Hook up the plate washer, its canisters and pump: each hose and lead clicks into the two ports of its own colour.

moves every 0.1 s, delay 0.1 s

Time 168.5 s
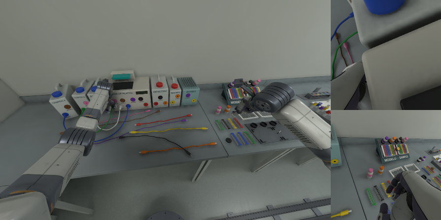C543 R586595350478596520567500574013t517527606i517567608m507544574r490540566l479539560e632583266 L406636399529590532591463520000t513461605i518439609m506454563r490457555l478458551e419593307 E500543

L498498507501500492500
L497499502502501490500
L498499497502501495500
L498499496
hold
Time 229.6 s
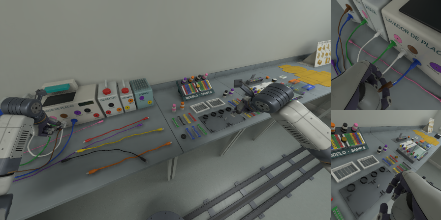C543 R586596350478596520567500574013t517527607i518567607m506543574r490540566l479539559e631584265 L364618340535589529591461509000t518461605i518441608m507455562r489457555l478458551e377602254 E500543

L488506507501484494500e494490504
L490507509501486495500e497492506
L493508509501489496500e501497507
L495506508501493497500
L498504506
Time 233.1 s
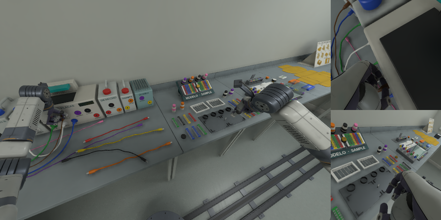C543 R586596350478596520567500574013t517527607i518567607m506543574r490540566l479539559e631584265 L351622361528590533585460535000t517461605i518440608m507455562r489457555l478458551e381591277 E500543

L500500506499496499500t507473477i508531474
L498500505504497487500
L497500505507498482500
L497500505508499482500
L497500505508500482500
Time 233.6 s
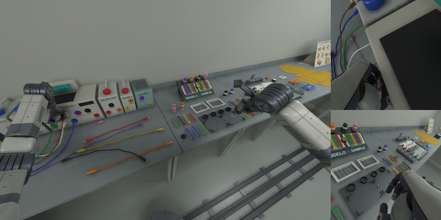C543 R586596350478596520567500574013t517527607i518567607m506543574r490540566l479539559e631584265 L351622362530589534581457541000t516460605i518440608m507455562r489457555l478458551e382590280 E500543

L497500505508500482500
L496500505508500481500
hold
L498500506500500501500
L499501507495500512500
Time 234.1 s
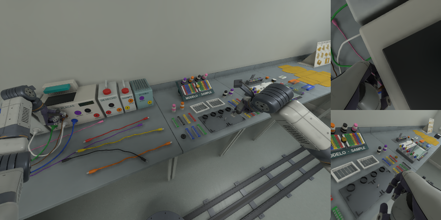C543 R586596350478596520567500574013t517527607i518567607m506543574r490540566l479539559e631584265 L352621363554572544564432534000t516460605i518440608m507455562r489457555l478458551e381590280 E500543

L499501507493500517500
L499501506493501519500
L500501506493501519500
L500501505495500512500
L499500505500500499500
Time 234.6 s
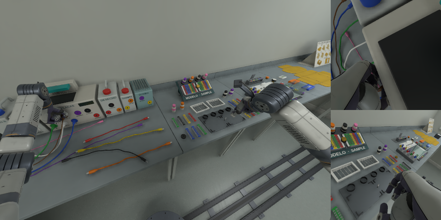C543 R586596350478596520567500574013t517527607i518567607m506543574r490540566l479539559e631584265 L351622363533588535580455540000t516460605i518440608m507455562r489457555l478458551e383590281 E500543

L498501505504500491500
L498500505504500492500
hold
hold
L501501499
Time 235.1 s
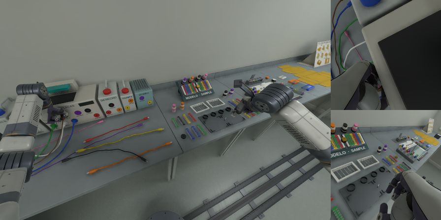C543 R586596350478596520567500574013t517527607i518567607m506543574r490540566l479539559e631584265 L351622363537586537577450540000t516460605i518440608m507455562r489457555l478458551e383590281 E500543

L501500497
L501499497
L501499498
hold
hold
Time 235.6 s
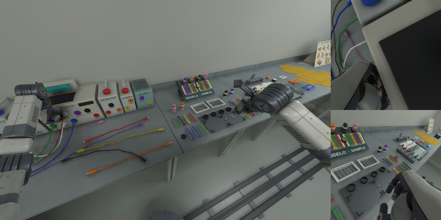C543 R586596350478596520567500574013t517527607i518567607m506543574r490540566l479539559e631584264 L352622362537585537577450539000t517460605i518440608m507455562r489457555l478458551e382591279 E500543

L500499499500500500500
hold
hold
hold
L500499500500500500500
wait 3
L500500499t505480485i506524484
Lt501494497i501508497
L501499498t500501500i500499500
L501499499499499500500t500503500i500496500
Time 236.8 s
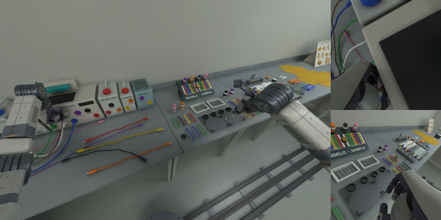C543 R586596350478596520567500574013t517527607i518567607m506543574r490540566l479539559e631584264 L351622362537585537577450538000t518461606i518440608m507455562r489457555l478458551e382591279 E500543

L502500499t500506499i500495499m500500501
Lt499521501i498483499m500501505r500501502l500500503
Lt497524507i497473511m500502507r500502506l500501504
Lt498524515i497471517m500501509r500502504l501503506
Lt499524516i499483514r500502506l501501503
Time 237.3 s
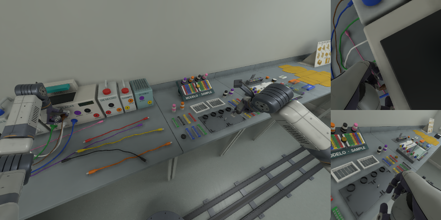C543 R586596350478596520567500574013t517527607i518567607m506543574r490540566l479539559e631584264 L352621362537586536577450539031t516483610i515417615m507457568r490458559l478459554e382591279 E500543

Lt502516511i500493506m500499504r500501505
Lt501510504r500501505l500500502
Lt499503501m500500501r500500502
Lr500500501
Lr500500501l501500501
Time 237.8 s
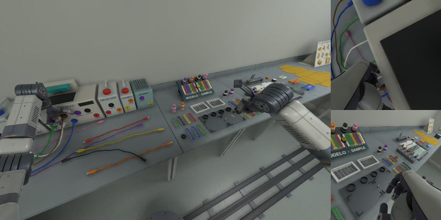C543 R586596350478596520567500574013t517527607i518567607m506543574r490540566l479539559e631584264 L352621362537586536577450540057t516503624i515404625m507456573r490460565l478460558e382591279 E500543

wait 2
Ll500501501
hold
L499499499
L499496496
L498491493500501500500
L499486488500504501500
L500482484500507502500
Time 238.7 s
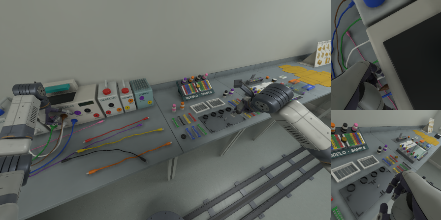C543 R586596350478596520567500574013t517527607i518567607m506543574r490540566l479539559e631584264 L351620360537586536577450539058t515503624i515404625m507457574r490460566l478461559e381591278 E500543

L502481482500511504500
L504481481500514505500
L508484482500517505500
L512487485500518506500
L516491490500518506500
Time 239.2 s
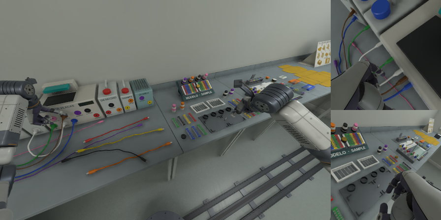C543 R586596350478596520567500574013t517527607i518567607m506543574r490540566l479539559e631584264 L353611351537588529587456523058t515503624i515404625m507457574r490460566l478461559e376590269 E500543

L519494494501519506500
L521498499501519506500
L522501503502519506500
L522503507502518506500
L522505509502518505500
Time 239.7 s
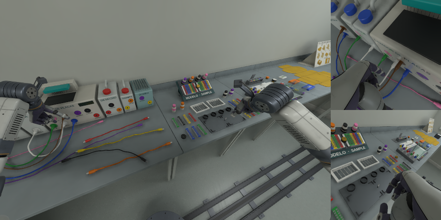C543 R586596350478596520567500574013t517527607i518567607m506543574r490540566l479539559e631584265 L362609349535592519594466492058t515503624i515404625m507457574r490460566l478461559e374592262 E500543

L522506511503519505500
L522507511504519505500
L522508511504519505500
L521508511504518505500e500502497
L521508512504518505500
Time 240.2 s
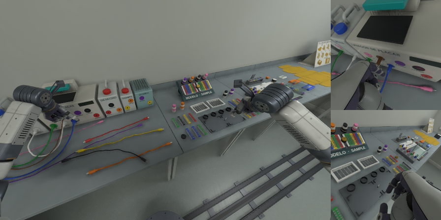C543 R586596350478596520567500574013t517527607i518567607m506543574r490540566l479539559e631584264 L373612353531594513589476461058t515503624i515404625m507457574r490460566l478461559e374594261 E500543

L521508511505518504500
L520510511505519503500
L519512510506519503500
L517514509506518503500
L516516507506518503500
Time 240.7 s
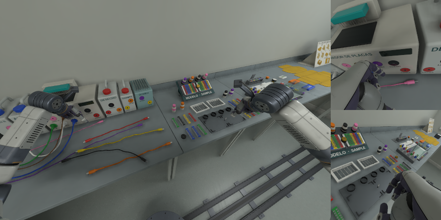C543 R586596350478596520567500574013t517527607i518567607m506543574r490540566l479539559e631584264 L383617359528596511573487433058t515503624i515404625m507457574r490460566l478461559e375596260 E500543

L512520506506518503500
L508522505506517502500
L505524503505515502500
L503522501504512501500
L501518500503508501500
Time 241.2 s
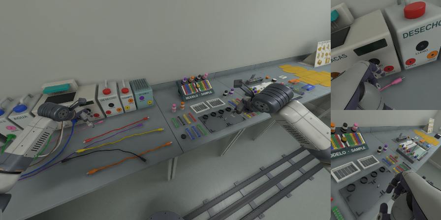C543 R586596350478596520567500574013t517527607i518567607m506543574r490540566l479539559e631584264 L389627362526596512550497413058t515503624i515404625m507457574r490460566l478461559e376599255 E500543

L500513500502504500500
L500507500
hold
hold
L501501500
L502503502
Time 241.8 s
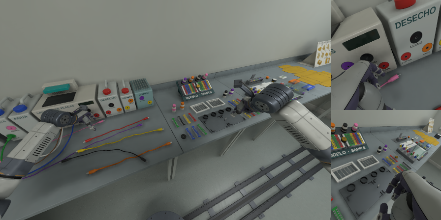C543 R586596350478596520567500574013t517527607i518567607m506543574r490540566l479539559e631584264 L389632362527596513543500410058t515503624i515404625m507457574r490460566l478461559e376601252 E500543

L504506505
L506511508
L508515510
L507517508500500501500
L504515505
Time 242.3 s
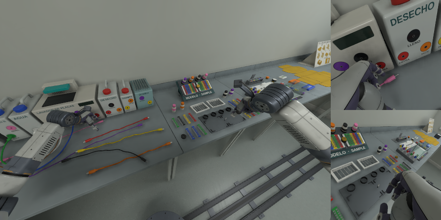C543 R586596350478596520567500574013t517527607i518567607m506543574r490540566l479539559e631584264 L392636365527596512543500410058t515503624i515404625m507457574r490460566l478461559e378603255 E500543

L502511502
L501507500
L500504500
hold
hold
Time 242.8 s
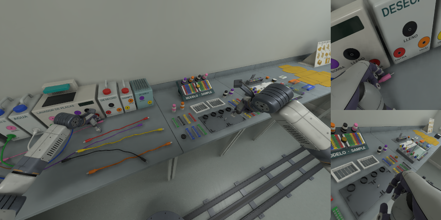C543 R586596350478596520567500574013t517527607i518567607m506543574r490540566l479539559e631584265 L393641366526596513543500410058t515503624i515404625m507457574r490460566l478461559e381606256 E500543

hold
Lt500493499i500509496
Lt500488493i500512492
L500501500500501500500t500488490i500513486
Lt501487484i502511486
L499501500t501489487i502510490
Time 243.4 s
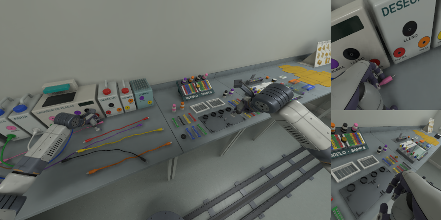C543 R586596350478596520567500574013t517527607i518567607m506543574r490540566l479539559e631584264 L393642366526596512542500409040t515492619i515417617m507457574r490460566l478461559e381606256 E500543

L499501500t501487492i501510496
L500502499500501500500t501490497i501509499
L500503499t501489499i501511500
L500504500i501505500
L500504500500501500500i501505500
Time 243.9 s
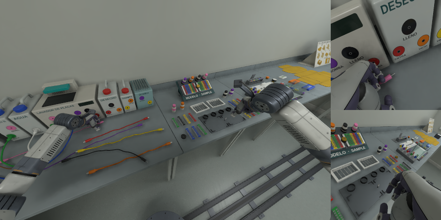C543 R586596350478596520567500574013t517527607i518567607m506543574r490540566l479539559e631584264 L393643366526596512541500409015t517475607i517433608m507457574r490460566l478461559e380606255 E500543

L500505500t500498500i500501500
L500505499500501500500t500499498i501509496m500500499r500500499l501500499
L500506499500501500500t501486493i503518490m500500497r500500497l501499498
L500507499500502500500t503478487i505523485l501499497
L500507499t500501502i498492504m499500502r500500501l500500501
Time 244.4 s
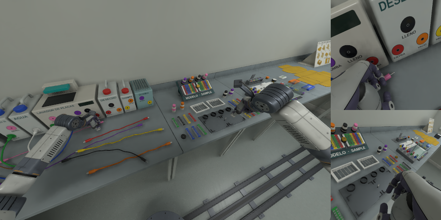C543 R586596350478596520567500574013t517527607i518567607m506543574r490540566l479539559e631584265 L392644366526596512540501408002t517467604i520444604m507457572r490460565l479461558e380606255 E500543

Lt500507503i497485508
Lt499507504i496482508m500500503l500500502
L498507500t500504502i496486506l500500501
L498508500498501499500i497491503
hold
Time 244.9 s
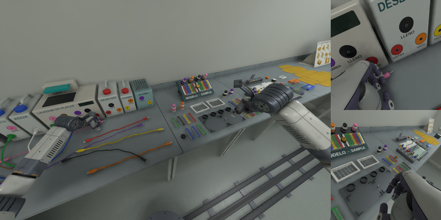C543 R586596350478596520567500574013t517527607i518567607m506543574r490540566l479539559e631584265 L392644366526596513538502408008t517468605i518434609m506457574r490460566l478461559e380606255 E500543

Li498497502
Li499499501
Li499501501
Li499502501
Li499503501
L500505499t499513501i497486499
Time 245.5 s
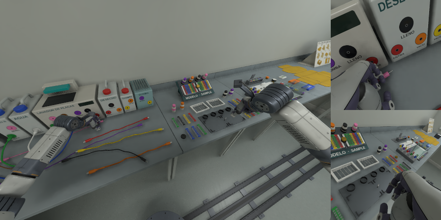C543 R586596350478596520567500574013t517527607i518567607m506543574r490540566l479539559e631584265 L392644366527595513537502407009t518469606i517433609m506457574r490460566l478461559e380606255 E500543

L500500498t497520509i495472511
L499494499498499500500t498525516i495460513
L499490499498498500500t500523516i498472512
L499489500498497499500t502515509i502492504
L498491501498496499500t499507503i503497501
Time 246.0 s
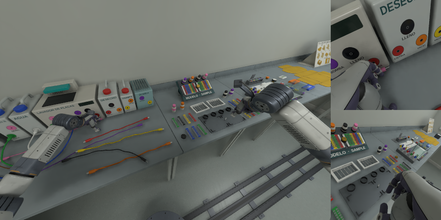C543 R586596350478596520567500574013t517527607i518567607m506543574r490540566l479539559e631584265 L392642365526596512539501408050t516494622i512402624m506457574r490460566l478461559e380605255 E500543

L498495501498496499500i502499500
hold
Li501499500
Li501500500
hold
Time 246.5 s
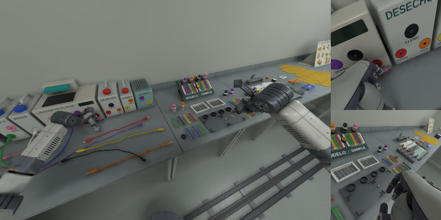C543 R586596350478596520567500574013t517527607i518567607m506543574r490540566l479539559e631584264 L392639365527596511543498410057t515501625i515402626m506457574r490460566l478461559e379604256 E500543

hold
Li499502500
L500500500
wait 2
L496496499499500503500
L492492497498500507500
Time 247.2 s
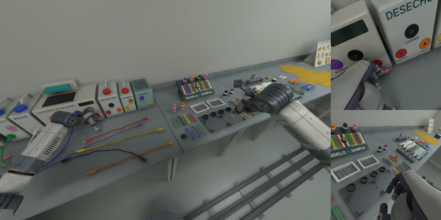C543 R586596350478596520567500574013t517527607i518567607m506543574r490540566l479539559e631584264 L392639365527596511543498410056t515501625i515404626m506457574r490460566l478461559e379604256 E500543

L486491494496500512500
L481494491493500515500
L478497491491500517500
L477499492490501518500
L478502494490501518500
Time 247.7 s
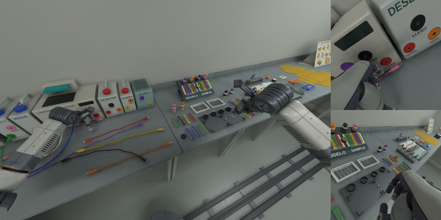C543 R586596350478596520567500574013t517527607i518567607m506543574r490540566l479539559e631584265 L384636362507600502543499410056t515501625i515404626m506457574r490460566l478461559e377600257 E500543

L479503495491500518500
L481504496492500516500
L484506497494500514500
L490510498496501509500
L495511499498500505500
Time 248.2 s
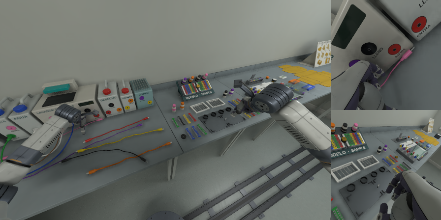C543 R586596350478596520567500574013t517527607i518567607m506543574r490540566l479539559e631584264 L372638359479597487543498410056t515501625i515404626m506457574r490460566l478461559e376597261 E500543

L498509500
L500506499499500500500
L503502497497500497500
L506499495496500494500
L510497493495500490500
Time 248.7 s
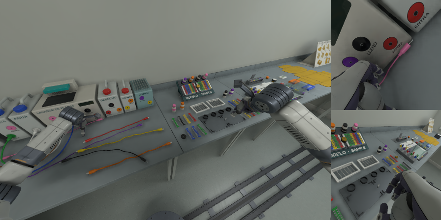C543 R586596350478596520567500574013t517527607i518567607m506543574r490540566l479539559e631584264 L371641358476596484543496410056t515501625i514403626m506457574r490460566l478461559e377598262 E500543

L514497492496499486500i501502500
L517498494498498484500i501503500
L519499496501498484500
L522500498504498484500
L524501500506497485500e499504491
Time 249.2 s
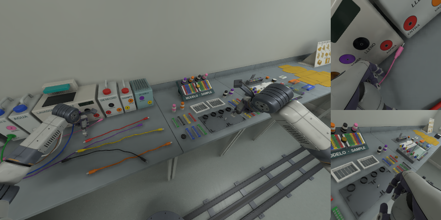C543 R586596350478596520567500574013t517527607i518567607m506543574r490540566l479539559e631584265 L379640355498598481542484411055t515501625i514405625m506457574r490460566l478461559e377598261 E500543

L524501502506497486500e501506493
L522501504505498488500i501501500
L518501504504499490500i501501500
L513501503503499493500
hold
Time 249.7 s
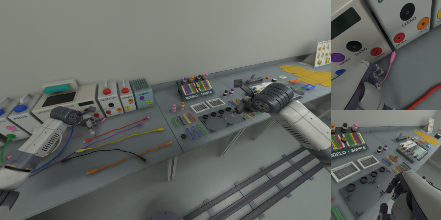C543 R586596350478596520567500574013t517527607i518567607m506543574r490540566l479539559e631584265 L391639356520598490542483411055t515501625i515406625m506457574r490460566l478461559e378601258 E500543

L502501501
Li500499501
hold
hold
L501501497499500499500
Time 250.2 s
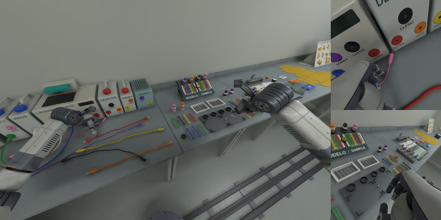C543 R586596350478596520567500574013t517527607i518567607m506543574r490540566l479539559e631584265 L393639357522597492542483411055t515501625i515406626m506457574r490460566l478461559e378602257 E500543

L502501493499499498500i500498499
L503501487500499497500
L503501481500500497500
L504500477499500497500i500502500
L505500477499499497500
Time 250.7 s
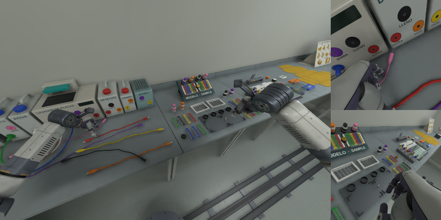C543 R586596350478596520567500574013t517527607i518567607m506543574r490540566l479539559e631584264 L394639352526596492542482411056t515501625i515403625m506457574r490460566l478461559e376601253 E500543

L505499480500499497500i500502500
L504498484501500497500i500502500
L501493490502500497500
L499488496504499498500
L499486500505499498500i500499500
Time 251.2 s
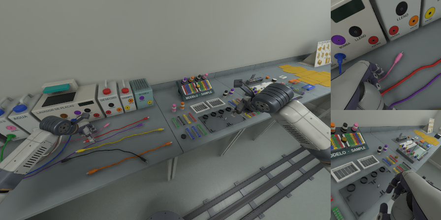C543 R586596350478596520567500574013t517527607i518567607m506543574r490540566l479539559e631584265 L396638343530595494542481411055t515501625i515406625m506457574r490460566l478461559e373599243 E500543

L499488501505500499500
L500493501
L500497501
hold
hold
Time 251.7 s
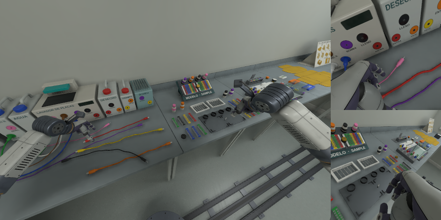C543 R586596350478596520567500574013t517527607i518567607m506543574r490540566l479539559e631584265 L396633343532595500542486410055t515501625i515405625m506457574r490460566l478461559e372598241 E500543

hold
L500500501501499500500t500494498i499510494
L500500502501498500500t501490492i500514488
L501501504501496500500t500488488i501515483
L501500506501495501500t501489484i502510487
L502501508501494501500t501488488i501510494
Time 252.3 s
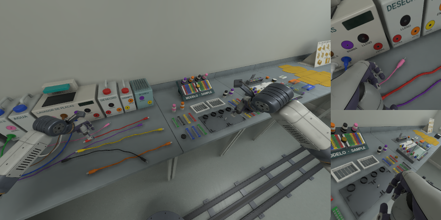C543 R586596350478596520567500574013t517527607i518567607m506543574r490540566l479539559e631584265 L396633344532595502545487411038t516491618i515420614m506457574r490460566l478461559e373599241 E500543

L503500510502493501500t501487493i501510499
L503501510502492502500i501505500
L502500510502492502500t500497500i500505500
L502500510502492501500
L502500510502492501500t500501500i500502500
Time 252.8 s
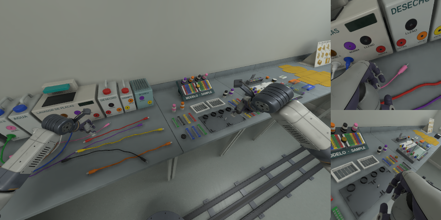C543 R586596350478596520567500574013t517527607i518567607m506543574r490540566l479539559e631584265 L397633349529595508555490417017t517476606i517431608m506457574r490460566l478461559e376602245 E500543

L503501510501492501500t500498500
L503500511502492502500t501497500
L503501510502492502500t500499499i500502499
L502500510502492502500t500494497i501507497m500500498r500499498l501500498
L502501510501492501500t500498499i500502499m500500499r500500499l501500500
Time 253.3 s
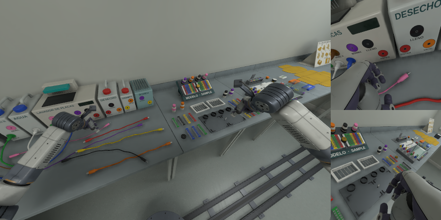C543 R586596350478596520567500574013t517527607i518567607m506543574r490540566l479539559e631584265 L398634354525596515566494425014t517475607i517433608m506457574r490460566l478461559e380607250 E500543

L502500510502492501500t501494498i501505498m500500498r500499498l501500498
L503501510502492501500t500501502i499496502m500500501r500500501l500500501
L503500510502492502500
L503500509501493502500
L502500508501494501500
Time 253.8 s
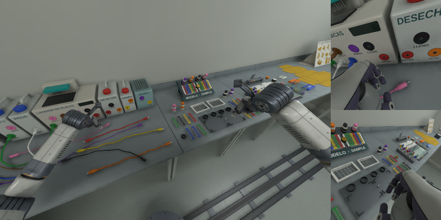C543 R586596350478596520567500574013t517527607i518567607m506543574r490540566l479539559e631584265 L399634360521596521576498435010t517471606i518435607m507457574r490460566l479461559e385610256 E500543

L501500506501496501500
L501500503501498501500
hold
hold
hold
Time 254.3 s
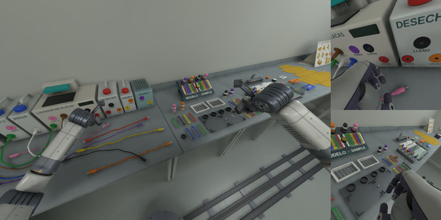C543 R586596350478596520567500574013t517527607i518567607m506543574r490540566l479539559e631584265 L400634362517596524580500440012t517472607i517434608m507457574r490460566l479461559e387612259 E500543

L502505503t501497499i501503499
L503510505t501487495i502512495m500500498r500500498l500500498
L506516508500501500500t501495498i501504498m499500500r500500499l501500500
L507520509t502486494i502512494m500500498r500500498l500500498e506504504
L507522508500501500500t500503501i500501501m500500501r500500501l500500501
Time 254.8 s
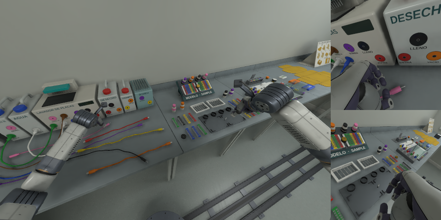C543 R586596350478596520567500574013t517527607i518567607m506543574r490540566l479539559e631584265 L401638365518596523580500440000t518464604i519441605m506457573r490460565l479461558e389613260 E500543

L504519506500501500500t501494498i502509498m500500498r500500498l500500499
L502513503t499508504i498493505m500500502r500500501l500500502
L500508501r500500501
L500507499t499509505i497490505
Li498491504
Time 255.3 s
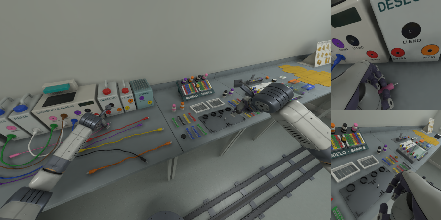C543 R586596350478596520567500574013t517527607i518567607m506543574r490540566l479539559e631584265 L403644367518595524579501439001t518466605i519442605m506457574r490460566l478461560e391615262 E500543

Lt500501500i498493504l501500500
Li500499500
Lt500499500i500501500
Lt500497499i501503498m500500499
Lt500494498i501506497m500500497r500500497l500500497
